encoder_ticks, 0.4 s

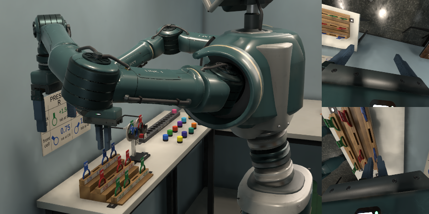R joints 97 13 -109 85 -82 73 -20, 471 -14 113, 0 1 -100, 100 0 0, 13. L joints 114 63 -96 109 -75 101 -133, 411 296 294, 0 0 -100, 0 100 0, 110. Torso joints 452. Base. Camera -221 1181 614, 37 -89 -27, -92 -38 -2
3147,2194,806,3019,1120,2876,1819,13,3344,2764,956,3283,1199,3199,530,110,452,0,0,2048

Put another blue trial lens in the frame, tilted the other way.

3142,2194,803,3020,1114,2870,1822,0,3344,2764,956,3283,1199,3199,530,110,452,0,0,2048
